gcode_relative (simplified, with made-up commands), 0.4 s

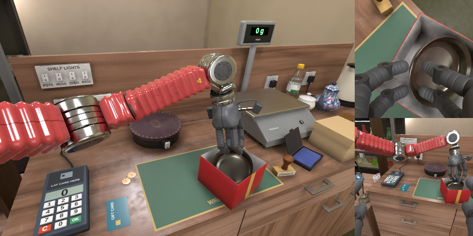R 500 -33 330, -27 95 -17, 96 28 2, 126, tips 18 -74 147, 18 74 147, -18 74 147, -18 -74 147. L 639 442 114, 29 -17 -94, -67 -73 -8, 15, tips 18 17 145, 18 -14 145, -18 -14 145, -18 14 145. Camera 323 79 462, 31 81 -50, 94 -34 4

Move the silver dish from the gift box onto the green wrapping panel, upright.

T2 G91 G1 X2.9 Y-2.5 Z-13.9 A0.0 B0.0 C0.0 S22.2
T2 M100 (thumb) 0.0 11.0 3.7
T2 M100 (index) 0.0 -18.2 6.8
T2 M100 (middle) 0.0 -18.2 6.8
T2 M100 (ring) 0.0 18.2 6.8
